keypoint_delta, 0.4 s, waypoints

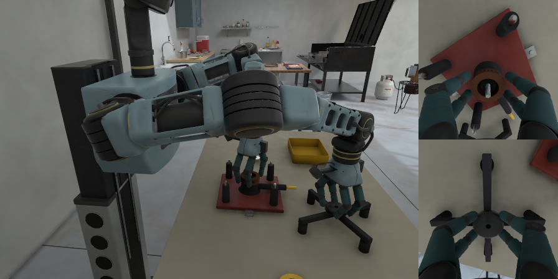R 313 421 565, 0 100 0, -29 0 96, 34, tips 19 -24 130, 19 26 131, -19 26 131, -19 -26 131. L 115 413 715, -1 100 0, 61 0 79, 56, tips 18 36 131, 19 -36 131, -19 -36 131, -19 36 131. Base. Camera 474, -1 38 93, 100 2 0

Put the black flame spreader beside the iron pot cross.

R501501500498499504501499495t500499500i500502500m500502500r500499500 L500500501493500490507500506t500495500i500505500m500505500r500495500 B500500500
